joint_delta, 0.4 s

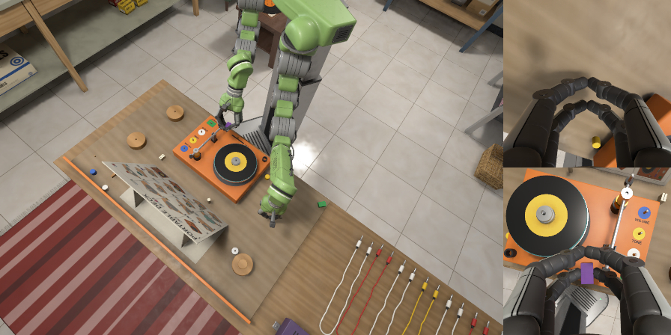R joints -61 3 84 41 126 131 -125, 372 265 178, 30 30 -91, 71 -71 0, 0, tips 18 -8 142, 18 3 141, -18 14 145, -18 -15 145. L joints 60 14 67 34 116 153 -158, 332 639 75, 0 0 -100, 83 -55 0, 0, tips 18 7 146, 18 -6 146, -18 -6 146, -18 7 146. Torso joints 661. Base. Camera 607 845 1114, -25 -36 -90, -91 39 10

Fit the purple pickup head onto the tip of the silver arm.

R499501500499499500501514t500492503i500511505m500499500r500501500 L501500500500501500499501t500497499i500503499m500503498r500496498 B498502495
